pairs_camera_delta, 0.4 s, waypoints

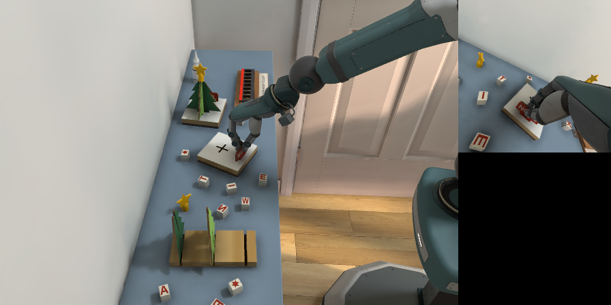R 31 -17 913, -8 80 60, -91 -31 28, 0, tips 17 40 124, 21 53 125, 5 52 125. Base. Camera 660, -1 -74 -67

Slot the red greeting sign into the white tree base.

position x=+1 y=+6 z=+8 rotation rx=+0.1 ry=+0.1 rz=+0.0 thumb thumb_x=+4 thumb_y=+35 thumb_z=-19 index index_x=-2 index_y=-21 index_z=-11 middle middle_x=+0 middle_y=-16 middle_z=-10 | base forward=+0 left=+0 turn_left=+0.0
